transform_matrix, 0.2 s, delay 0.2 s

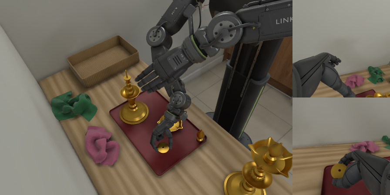R 562 96 915, 29 56 -78, 87 -50 -3, 38, tips 13 13 105, 20 65 105, 4 62 105, -8 35 48, -18 35 43. L 573 82 1320, 5 -64 -77, -100 -9 1, 81, tips 13 10 103, 18 -89 104, 3 -90 105, -11 -90 102, -24 -88 86. Base. Camera 815 431 1696, -34 -57 -75, -80 59 -8
right matrix: 0.403 0.868 0.290 0.562 0.663 -0.495 0.561 0.096 0.631 -0.034 -0.775 0.915; gripper: 0.038; thumb: 0.013 0.013 0.105; index: 0.020 0.065 0.105; middle: 0.004 0.062 0.105; ring: -0.008 0.035 0.048; little: -0.018 0.035 0.043
left matrix: 0.070 -0.996 0.051 0.573 -0.764 -0.086 -0.639 0.082 0.641 0.006 -0.768 1.320; gripper: 0.081; thumb: 0.013 0.010 0.103; index: 0.018 -0.089 0.104; middle: 0.003 -0.090 0.105; ring: -0.011 -0.090 0.102; little: -0.024 -0.088 0.086
base: 0.000 0.000 0.000

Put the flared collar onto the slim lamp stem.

right matrix: 0.411 0.876 0.251 0.560 0.671 -0.477 0.568 0.031 0.618 -0.065 -0.784 1.000; gripper: 0.023; thumb: 0.015 0.032 0.101; index: 0.019 0.056 0.104; middle: 0.005 0.053 0.102; ring: -0.009 0.035 0.047
left matrix: 0.070 -0.996 0.051 0.573 -0.766 -0.087 -0.637 0.081 0.640 0.006 -0.769 1.320
